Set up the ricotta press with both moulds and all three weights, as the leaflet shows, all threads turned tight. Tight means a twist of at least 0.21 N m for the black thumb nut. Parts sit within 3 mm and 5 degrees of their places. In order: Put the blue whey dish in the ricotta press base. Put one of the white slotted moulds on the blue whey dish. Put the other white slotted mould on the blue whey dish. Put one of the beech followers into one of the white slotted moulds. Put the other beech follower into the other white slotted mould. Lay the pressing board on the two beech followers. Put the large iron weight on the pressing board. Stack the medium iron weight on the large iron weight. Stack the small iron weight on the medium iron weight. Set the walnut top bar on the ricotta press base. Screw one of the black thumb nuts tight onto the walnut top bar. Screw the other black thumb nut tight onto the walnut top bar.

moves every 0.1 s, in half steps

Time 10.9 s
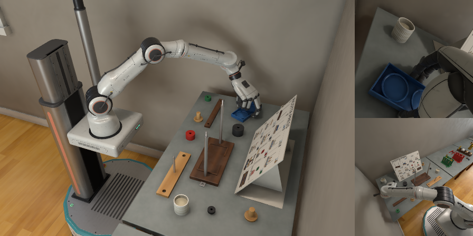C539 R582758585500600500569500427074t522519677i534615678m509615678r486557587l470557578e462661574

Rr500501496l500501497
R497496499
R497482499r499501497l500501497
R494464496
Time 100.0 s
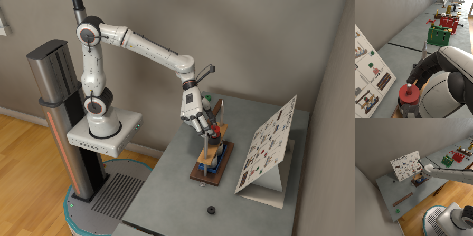C539 R526714496551584483469500405044t521532676i534599678m509597677r486561579l469560572e405625551

Rt500498500m500504500r500499502l500499502
Rt501500500r500499505l501497504
Rt500501500i499501500r500498505l501497508
Rt500501500r500498509l501499504
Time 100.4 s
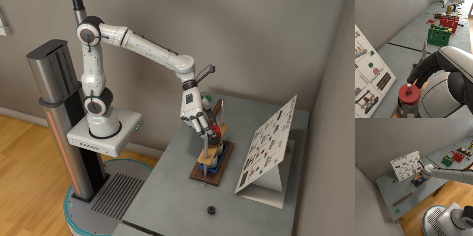C539 R526714495551584483469500405049t521531676i534601678m509601678r486559584l469557577e405625551

Rr500500506l500500502
Rr500501505l501500502
R497496499t500497500i500503500m500503500r500500503
R494480501t500494500i500506500m500507500l500500502
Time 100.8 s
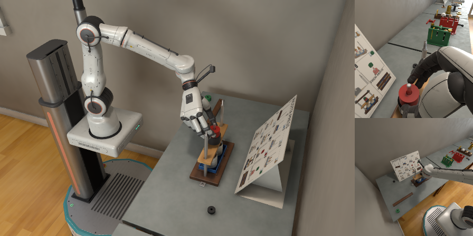C539 R526714495551584483470499405050t521531676i533602678m509602678r486559591l469556580e404625551

R487464506t500499500i500501500m500501500r500499502l500500502
R472452521498498501500r500499502l500500502
R459452539499494503500l501500502
R464474567500490504500l501500502
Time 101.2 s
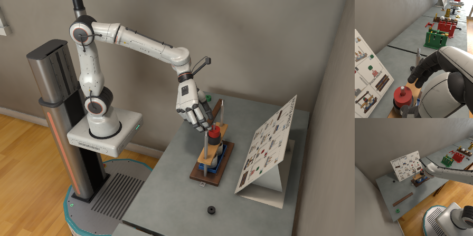C539 R521705500551584484472499404052t521529676i533603678m509603677r486557594l469556583e395624552

R478502589501488506500l501499502
R493522602502486508500
R504528601502484508500
R509534598504484507500
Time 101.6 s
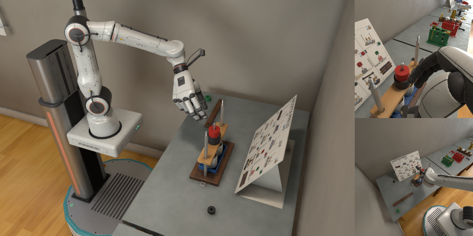C539 R518708521548587488481497402052t521530676i533603678m509603677r486557594l470555585e392624552

R510536600504484507500
R511534602504482507500
R511536602504482507500
R512536599504484507500
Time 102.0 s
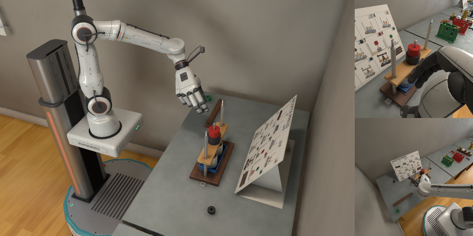C539 R520716543545589494492497400052t521530676i533603678m509603677r486557594l470555585e398624553

R514536598504484507500
R514534598503484505500
R512534599504484504500
R512536599504484504500
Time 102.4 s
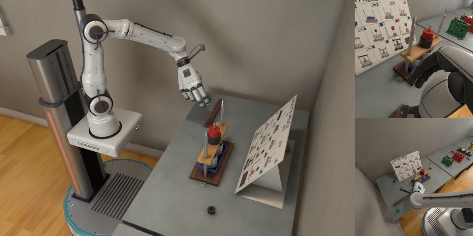C539 R523724565541591499503498400052t521530676i533603678m509603677r486557594l470555585e406625558

R513536601503484505500
R511536597503484505500
R509536598503484505500
R509538598503484505500
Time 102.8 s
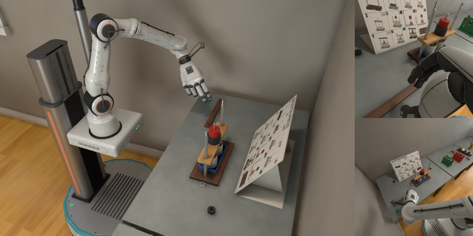C539 R525732587537593504514498401052t521530676i533603678m509603677r486557594l470555585e415628566

R512540599503484505500
R511542597503484505500
R511544593503484505500
R510546578502488504500
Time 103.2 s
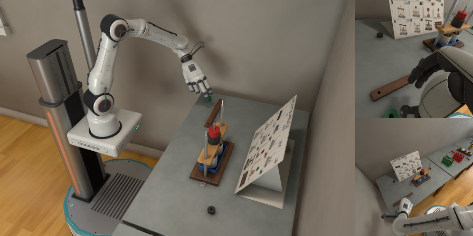C539 R527740607533594507523499403052t521530676i533603678m509603677r486557594l470555585e424633577

R508544556503490501500
R505536533
R503524510
R503512501
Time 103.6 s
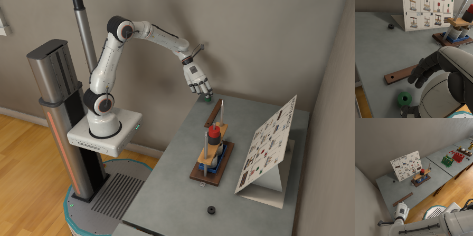C539 R529749617532594509529500404052t521530676i533603678m509603677r486557594l470555585e429637583

hold
hold
hold
R502518499
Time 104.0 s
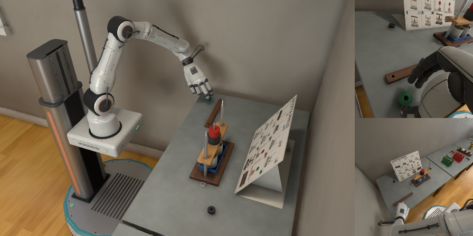C539 R529749617532594510529500404052t521530676i533603678m509603677r486557594l470555585e429637583

R504536500t500502500i500497500m500498500
R505538502t500504500i500495500m500496500
R504526500500500500500t500504500m500496500
R502514499t500501500i500499500m500499500
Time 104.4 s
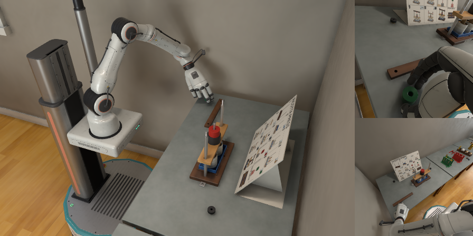C539 R531757618531594510529500404044t522533676i533598678m509599677r486557594l470555585e432640585

Rt500508499i500496499m500497499r500500497l500500498
Rt499500500i500499500m500501501r500500499l501500500
Rt500506499i500496499m500498500r500500499l500500499
Rt501513497i499493498m500493498r500501497l500501497
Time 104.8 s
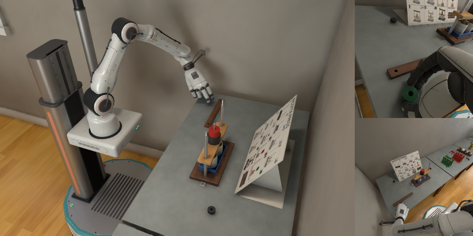C539 R531757618531594510529500404037t521538676i533595677m509598677r486557593l470555584e432640585

Rt502523494i499488497m499489497r500500496l501500496
Rt502520495i499489498m499490497r500500496l501501496
Rt502519495i499487497m500492498r500500496l501501497
Rr500501496l501501497
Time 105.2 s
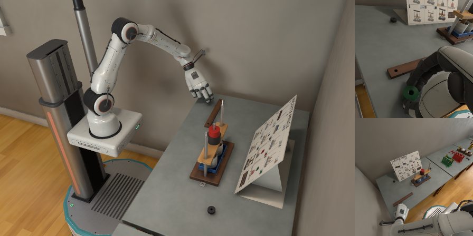C539 R530758618531594510529500404029t521542675i534593677m509592676r486557587l470557578e432640585

Rt503520494i498486497m500492498r500501496l500501497
Rt503521494r500501496l500501497
Rr499501496l500501497
hold
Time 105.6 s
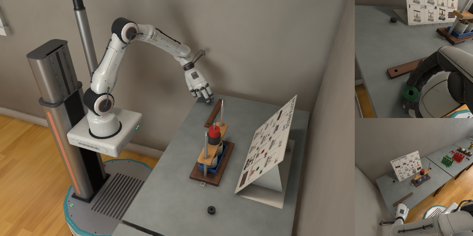C539 R531757618531594510529500404028t521542675i534593678m509591676r486558583l470558575e432640585

Rt503522494r499501497l500501497
R499490498
R498472496
R498450483500502500500r500502499
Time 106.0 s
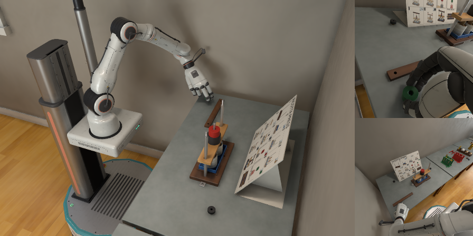C539 R530754617531594510529500404028t521542676i534593678m509591676r486559580l469559572e431639585

R497434459501504502500
R497428437501506502500
R496432421500508500500
R494438411498510501500
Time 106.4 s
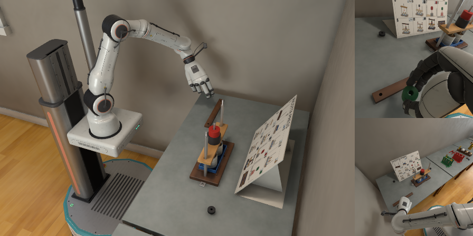C539 R530741605531595509525501403028t521542676i534593678m509591676r486560579l469559572e425633575

R494442407498512501500
R494446407498512501500
R493448405498512501500
R493448405500512500500
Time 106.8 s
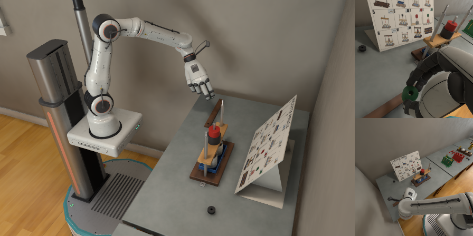C539 R529728582531595506516502401028t521542676i534593678m509591676r486560579l469559572e417628565

R491450402497512499500
R492452403497510499500
R492452403498510501500
R492452403498512501500
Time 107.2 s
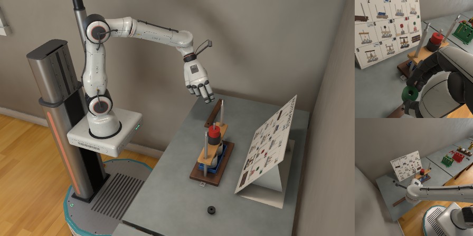C539 R527717561531595504509502400028t521542676i534593678m509591676r486560579l469559572e408625558

R492452403497512499500
R493452401497512499500
R493454401497512499500
R494456400497512499500
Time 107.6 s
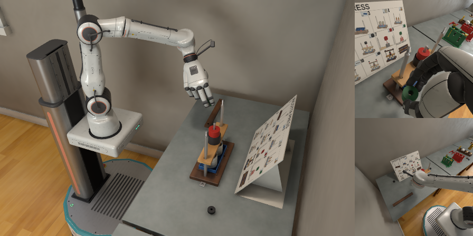C539 R526708539531595502500502400028t521542676i534593678m509591676r486560579l469559572e402624554

R495456402497510499500
R499458400497510499500
R500460397497512499500
R502464398497510499500
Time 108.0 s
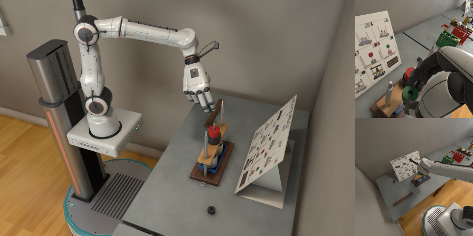C539 R526699517531595499493502400028t521542676i534593678m509591676r486560579l469559572e401624552

R504466397497510499500t504521494i498485496
R504476402497510499500
R504492415496508497500
R502504441496506497500
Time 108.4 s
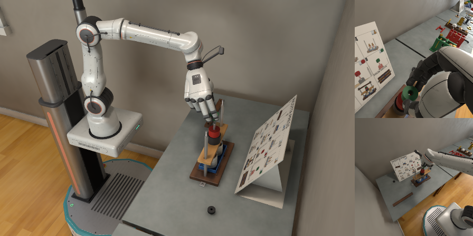C539 R527696497532595497487501401028t522542676i534593678m509591676r486560579l469559572e404625550

R501512475
R500514496
hold
hold
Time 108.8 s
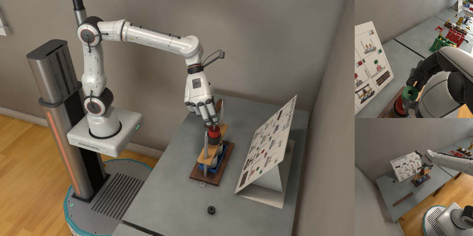C539 R527698496532595496486501401028t522542676i534593678m509591676r486560579l469559572e406625550

hold
hold
R498506501497500499500
R499514503496500497500
R497516504
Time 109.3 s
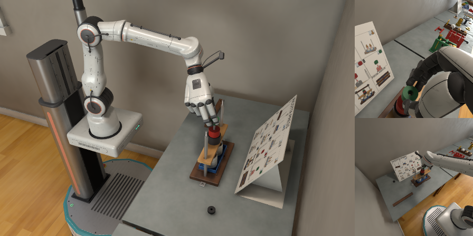C539 R527700496533594495486499401028t522542676i534593678m509591676r486560579l469559572e405625550

R496514500
hold
hold
R498498501
hold
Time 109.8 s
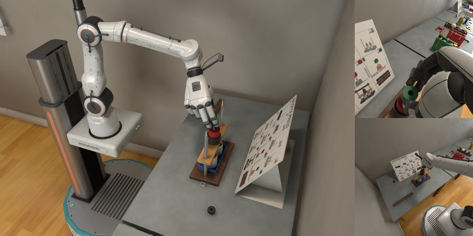C539 R527702496533594495486499401028t522542676i534593678m509591676r486560579l469559572e406625550

hold
hold
R497510499t502519495i498486496m500494498
R496524497502500499500t502517495i498487496
R497528499t502516496m500495498
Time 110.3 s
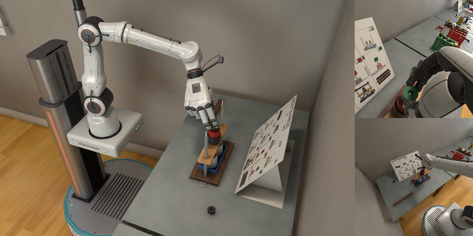C539 R527704496533594495486499401029t522542676i534593678m509591676r486560579l469559572e406625550

R497518499t502512497i498491497m500496499
R498508501t501504499i499497499m500499499
Rt501500500i500501500m500501500
Rt500499500i501501500m500501500
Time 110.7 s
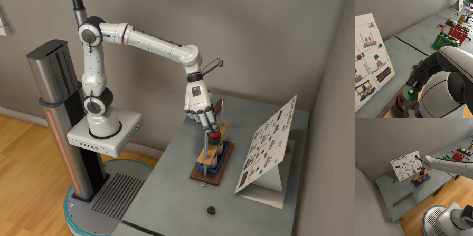C539 R527708496533594495486500401030t522541676i533593678m509592676r486560579l469559572e407625550

R497498499t500499500i500502500m500502500
Rt500498500i500502500m500503500
Rt500497500i500503500m500503500
hold
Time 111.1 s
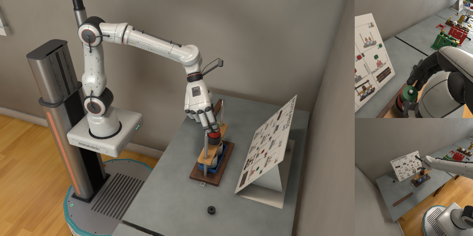C539 R527707496533594495486500401036t522538676i534596678m509595677r486560579l469559572e407625550

Rt500498500i500502500m500502501r500497504l500499502
Rt500498500m500502501r500497509l501497508
Rm500502501r500497509l501498506
Rr500499504
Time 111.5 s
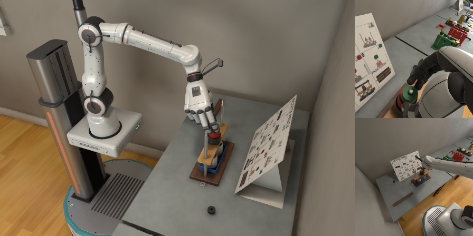C539 R527707496533594495486500401041t521536676i534598678m509597678r486557587l470556578e407625550

Rr500500503l501498504
Rt500499501r500500503l501498504
hold
R498496501t500496500i500503500m500504500r500500503l500500502
